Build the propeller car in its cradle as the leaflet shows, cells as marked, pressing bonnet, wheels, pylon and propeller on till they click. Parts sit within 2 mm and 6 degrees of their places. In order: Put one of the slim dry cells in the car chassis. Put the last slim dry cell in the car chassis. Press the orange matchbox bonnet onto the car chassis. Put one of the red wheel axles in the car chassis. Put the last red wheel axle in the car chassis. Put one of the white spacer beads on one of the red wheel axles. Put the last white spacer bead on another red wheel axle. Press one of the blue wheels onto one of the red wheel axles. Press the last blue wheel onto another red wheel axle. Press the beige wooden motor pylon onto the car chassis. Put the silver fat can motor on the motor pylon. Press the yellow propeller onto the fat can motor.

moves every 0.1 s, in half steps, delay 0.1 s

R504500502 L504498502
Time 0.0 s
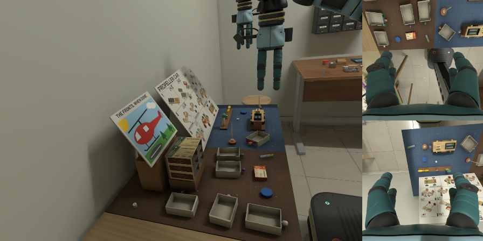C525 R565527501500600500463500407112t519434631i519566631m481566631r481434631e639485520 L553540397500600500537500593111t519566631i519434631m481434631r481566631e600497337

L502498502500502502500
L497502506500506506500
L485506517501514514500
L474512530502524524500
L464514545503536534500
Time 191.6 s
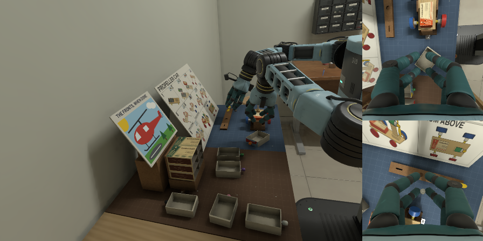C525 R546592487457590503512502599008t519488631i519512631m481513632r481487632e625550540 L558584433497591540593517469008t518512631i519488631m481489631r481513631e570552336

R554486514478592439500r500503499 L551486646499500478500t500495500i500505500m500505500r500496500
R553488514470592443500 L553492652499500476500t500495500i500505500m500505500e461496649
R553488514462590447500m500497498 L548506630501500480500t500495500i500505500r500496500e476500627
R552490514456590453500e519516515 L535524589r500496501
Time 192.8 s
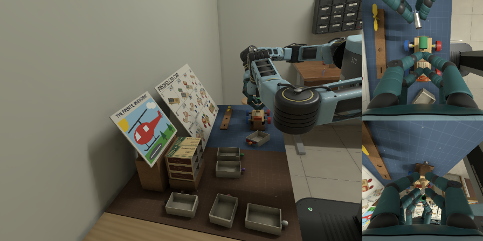C525 R575588493490580441599502487008t519488631i519512631m481512631r481488631e648556550 L569586466513591540595500468000t518506632i519494632m481495631r481508631e559553369

R511500470476532503500r500504499 Lt500496498i500506497
R499502476
R498500488m500496499
Lt500497498
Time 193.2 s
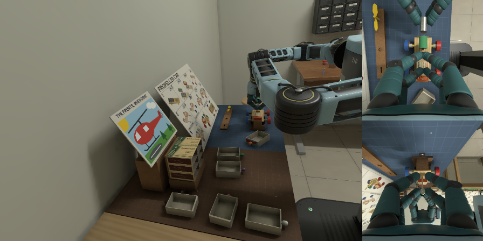C525 R577588489477571433595500468008t519488631i519512631m481512631r481488631e661555552 L569586465513591540595500468000t518506631i519493632m481495631r481508631e559553369

Rr500504499 Li500506497m500505497r500496498
Li500505497
Rm500496499 Lm500505498
hold
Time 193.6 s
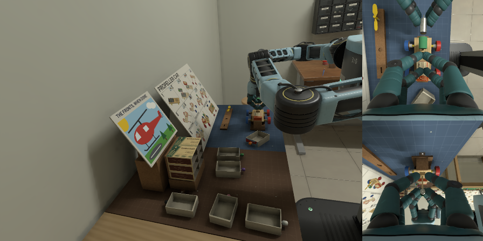C525 R577588489477571433595500468008t519488631i519512631m481512631r481488631e661556552 L569586466513591540595500468000t518506631i519493631m481496631r481508631e559553369

Lt500497499i500505498
R500500496 L500500496m500504498
hold
Lt500498499r500496498
Li500505498
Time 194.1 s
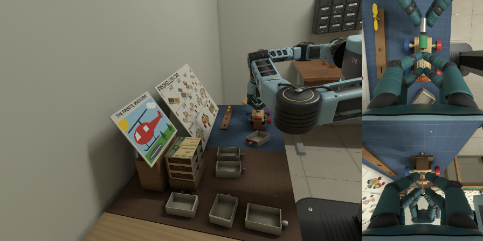C525 R577588489477571433595500468008t519488631i519512631m481512631r481488631e661556552 L569586465513591540595500468000t518506631i519493631m481495631r481508631e559553369

hold
Rr500505499 Li500504498
L502498500
R502498496496500502500 L504498504
R500498494494498502500 L506498508
